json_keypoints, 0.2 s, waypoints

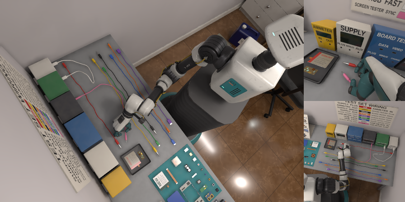R 498 -262 26, 15 39 -91, 94 -34 0, 10, tips 17 29 107, 17 65 108, 6 43 74, -10 40 66, -21 39 60. Base. Camera 638 -206 1118, -34 -5 -94, -61 77 18
{"arm": {"points": [480.3, -308.9, 134.6, 483.5, -256.5, 25.6, 512.0, -266.9, 25.6], "thumb": [17.0, 28.8, 106.6], "index": [17.5, 65.0, 107.7], "middle": [6.5, 43.2, 74.2], "ring": [-10.0, 40.2, 66.5], "little": [-20.9, 39.2, 59.5]}, "base": [0.0, 0.0, 0.000]}

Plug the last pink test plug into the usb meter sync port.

{"arm": {"points": [486.2, -295.4, 127.1, 487.1, -242.5, 18.3, 517.2, -252.4, 18.3], "thumb": [16.8, 28.2, 106.8], "index": [17.5, 65.9, 107.7], "middle": [6.4, 43.3, 74.3], "ring": [-10.1, 40.3, 66.8], "little": [-20.5, 39.3, 59.5]}}
